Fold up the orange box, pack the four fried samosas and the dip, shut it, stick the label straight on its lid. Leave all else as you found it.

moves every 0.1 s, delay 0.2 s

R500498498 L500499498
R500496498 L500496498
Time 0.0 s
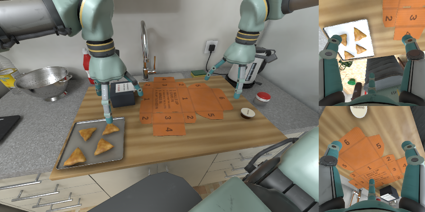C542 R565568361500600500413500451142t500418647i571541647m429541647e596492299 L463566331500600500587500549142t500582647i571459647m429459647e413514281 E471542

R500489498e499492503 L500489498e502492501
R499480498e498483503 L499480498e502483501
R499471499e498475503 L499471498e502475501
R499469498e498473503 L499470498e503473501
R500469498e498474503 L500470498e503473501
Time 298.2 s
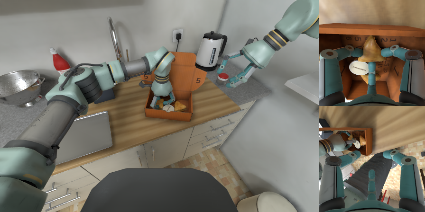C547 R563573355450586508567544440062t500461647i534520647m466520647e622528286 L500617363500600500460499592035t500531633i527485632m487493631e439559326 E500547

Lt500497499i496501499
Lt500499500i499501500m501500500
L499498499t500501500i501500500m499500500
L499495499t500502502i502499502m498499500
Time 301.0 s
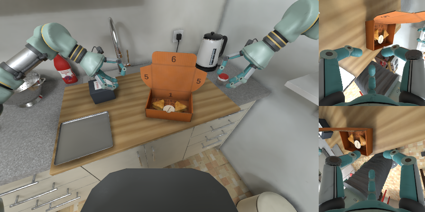C547 R564573355450587508567544440062t500461647i534520647m466520647e622528286 L456581362569573506565435540048t500532633i528484633m472484633e380559301 E500547

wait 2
Lt500502502i502499502m498499502
Lt500512510i511494510m489493510
Lt500527514i527485515m473484515
Lt500537512i535480512m465479512
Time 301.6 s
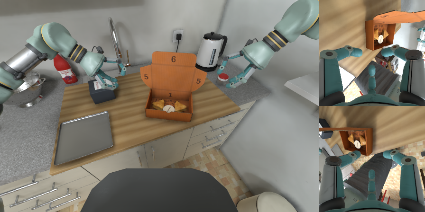C547 R564573355450587508567544440062t500461647i534520647m466520647e622528286 L456581362568573506565436540048t500533633i528484633m472484633e380559301 E500547

Lt500533505i532482504m468482504
Lt500523500i520488499m480489499
Lt500513498
hold
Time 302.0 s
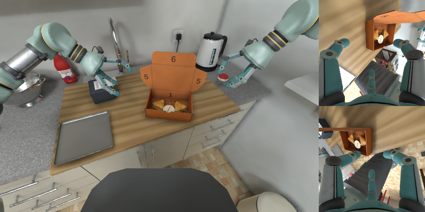C547 R564573355450587508567544440062t500461647i534520647m466520647e622528286 L456581362568573506565436540124t500569648i562465648m438464648e380559301 E500547

hold
hold
Rt500505500i493496500m507496500 L501497502501500501500t500488500i493504500m508504500
Ri491495500m509495500 L503496505501499502500t500487500i489506500m511506500
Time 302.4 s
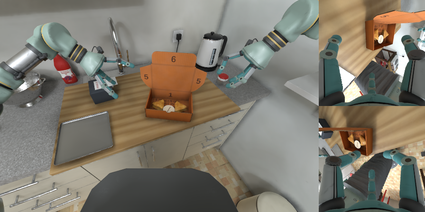C547 R564573355450587508567544440062t500461647i534520647m466520647e622528286 L456581362568573506565436540142t500581647i571459647m429459646e380559301 E500547

Rt500505500i496498500m504498500 L504494507501499503500t500488500i490506500m510506500
Rt500505500i496498500m504498500 L505494507501499503500t500493500i491505500m509505500
Rt500502500i499500500m501500500 L505494507502499503500t500495500i491506500m510506500
Rt500507498i490494497m510494497 L504494507502499503500t500496500i491506500m510506500
